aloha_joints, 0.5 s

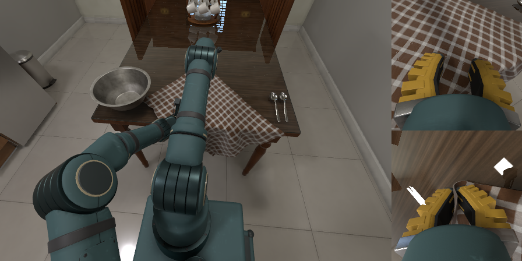R joints 94 53 3 48 9 22 -148, 37 -962 787, 5 -60 -80, -73 53 -44, 0. L joints -61 88 25 76 -83 -19 -150, 81 -550 818, -45 -78 -44, -87 50 0, 38. Torso joints 20. Head -85 56. Camera 16 -71 1405, 5 -56 -83, -100 -9 0
[-1.065, 1.532, 0.436, 1.328, -1.447, -0.326, -2.625, 0.44, 1.644, 0.927, 0.058, 0.839, 0.148, 0.392, -2.582, 0.00, 0.020, -1.485, 0.978]

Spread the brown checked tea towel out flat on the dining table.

[-1.104, 1.560, 0.448, 1.285, -1.417, -0.307, -2.635, 0.42, 1.542, 1.059, 0.033, 0.668, 0.062, 0.144, -2.657, 0.00, 0.020, -1.482, 0.976]
